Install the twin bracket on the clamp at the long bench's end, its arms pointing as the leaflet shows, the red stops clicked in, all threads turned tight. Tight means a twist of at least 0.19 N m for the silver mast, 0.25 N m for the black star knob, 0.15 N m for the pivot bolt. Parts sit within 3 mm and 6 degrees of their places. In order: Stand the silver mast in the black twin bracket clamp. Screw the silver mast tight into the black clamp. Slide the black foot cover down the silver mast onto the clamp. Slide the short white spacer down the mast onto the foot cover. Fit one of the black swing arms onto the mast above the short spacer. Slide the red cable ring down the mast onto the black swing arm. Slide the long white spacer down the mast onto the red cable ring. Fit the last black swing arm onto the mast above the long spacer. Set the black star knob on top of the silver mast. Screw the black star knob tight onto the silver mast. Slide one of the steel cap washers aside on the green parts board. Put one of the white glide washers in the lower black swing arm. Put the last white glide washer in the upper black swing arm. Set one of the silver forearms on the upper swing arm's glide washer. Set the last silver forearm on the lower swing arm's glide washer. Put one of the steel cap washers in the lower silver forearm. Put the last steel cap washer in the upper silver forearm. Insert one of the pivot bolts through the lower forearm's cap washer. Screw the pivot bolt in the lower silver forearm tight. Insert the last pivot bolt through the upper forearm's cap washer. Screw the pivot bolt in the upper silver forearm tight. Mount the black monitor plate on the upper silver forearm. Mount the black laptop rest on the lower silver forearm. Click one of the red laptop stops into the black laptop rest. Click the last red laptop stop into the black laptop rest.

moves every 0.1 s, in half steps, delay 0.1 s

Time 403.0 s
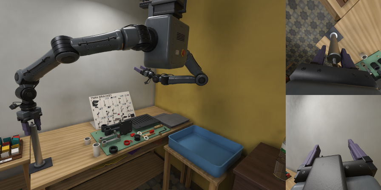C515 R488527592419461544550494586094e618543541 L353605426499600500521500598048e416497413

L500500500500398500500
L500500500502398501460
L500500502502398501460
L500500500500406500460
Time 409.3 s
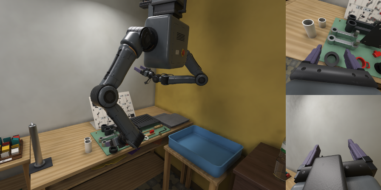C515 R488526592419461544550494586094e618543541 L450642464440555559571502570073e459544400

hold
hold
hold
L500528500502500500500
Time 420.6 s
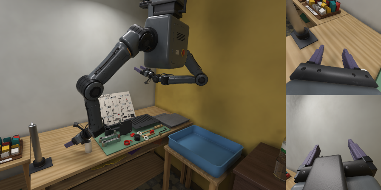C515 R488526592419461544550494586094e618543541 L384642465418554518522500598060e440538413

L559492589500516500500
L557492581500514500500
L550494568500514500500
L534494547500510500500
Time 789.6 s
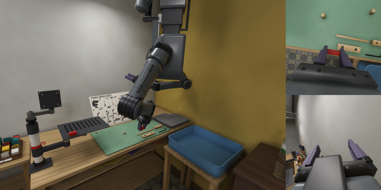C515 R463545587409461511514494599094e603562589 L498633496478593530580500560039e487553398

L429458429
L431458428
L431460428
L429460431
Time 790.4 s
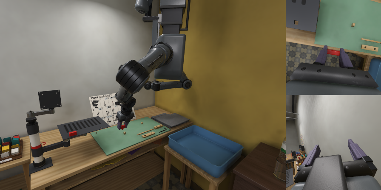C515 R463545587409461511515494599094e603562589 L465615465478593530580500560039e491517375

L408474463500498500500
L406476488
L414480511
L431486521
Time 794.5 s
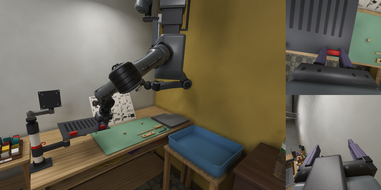C515 R463545587409461511515494599094e603562589 L434615463472591531580504560039e484521380

hold
hold
L499508496498498492500
L499494496498498490500
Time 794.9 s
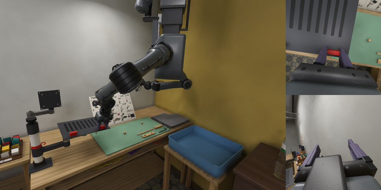C515 R463545587409461511515494599094e603562589 L434616464471591531580505560039e484521379

L497486497497498488500
L497480497498500490500
L498484499
hold
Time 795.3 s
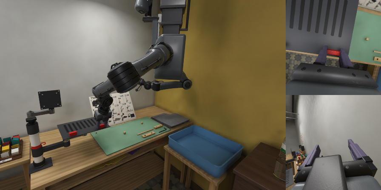C515 R463545587409461511515494599094e603562589 L434613463478593530580500560039e482520380

hold
hold
L500500500500500500500
hold
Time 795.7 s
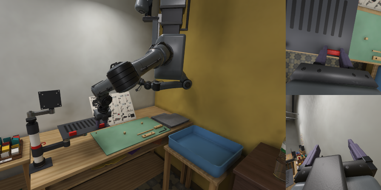C515 R463545587409461511515494599094e603562589 L434612463479593529580499560039e482520381

hold
hold
L500500498500500500514
hold
hold
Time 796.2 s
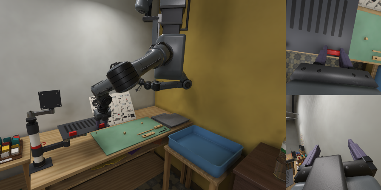C515 R463545587409461511515494599094e603562589 L434612463479593529580499560039e482520381

L500500500
hold
hold
L500474500501500504500
L503448497
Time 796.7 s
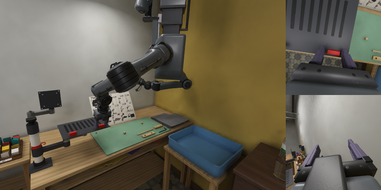C515 R463545587409461511515494599094e603562589 L434612463479593529580499560053e482520381

L517442484
L530446470500500500540
L537450458500500500540
L536454454500500500540
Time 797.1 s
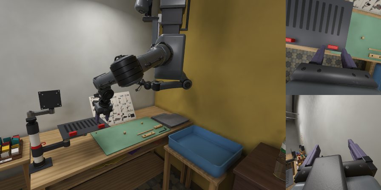C515 R463545587409461511515494599094e603562589 L439599458477593530580501560053e490510374

L528458456500500500540
L521462462500500498539
L511478477
L502494493
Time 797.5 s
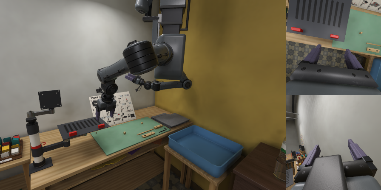C515 R463545587409461511515494599094e603562589 L444591450477593529580501560084e498502370

hold
hold
hold
hold
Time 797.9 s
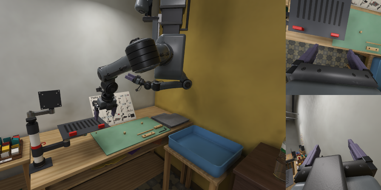C515 R463545587409461511515494599094e603562589 L444590449477593529580500560094e499501370

hold
hold
hold
hold
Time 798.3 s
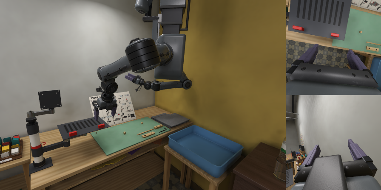C515 R463545587409461511515494599094e603562589 L444590449477593529580500560094e499501370

hold
hold
hold
hold
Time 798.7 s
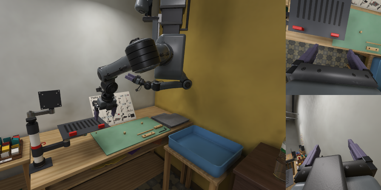C515 R463545587409461511515494599094e603562589 L444590449477593529580500560094e499501370

done
